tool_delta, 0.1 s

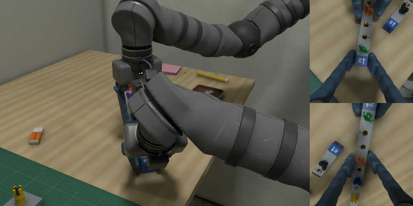R -34 364 595, 0 100 0, -88 0 -48, 29. L -12 387 487, -11 81 58, 98 0 19, 24. Camera 1207, 1 46 89, 100 -1 0

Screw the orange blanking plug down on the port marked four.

R500500500500500471500 L500500500500500500476
